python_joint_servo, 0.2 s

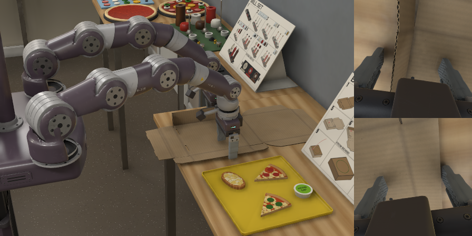R joints -18 79 -2 45 4 54 16, 611 1 959, 5 8 -100, 0 -100 -8, 94. L joints 1 72 4 51 -2 45 1, 643 201 958, 14 3 -99, 0 -100 -3, 93. Torso joints 837. Base. Camera 42 -1386 1896, 24 84 -49, 96 -28 -1
right.servo_j([-0.311, 1.372, -0.037, 0.792, 0.069, 0.943, 0.272])
right.gripper.move(0.094)
left.servo_j([0.009, 1.256, 0.073, 0.886, -0.041, 0.782, 0.011])
left.gripper.move(0.093)
torso.move(0.837)
base.move(0.000, 0.000, 0.000)

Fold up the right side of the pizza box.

right.servo_j([-0.317, 1.379, -0.044, 0.775, 0.089, 0.944, 0.268])
left.servo_j([0.003, 1.285, 0.072, 0.867, -0.070, 0.781, 0.038])
left.gripper.move(0.094)
torso.move(0.836)
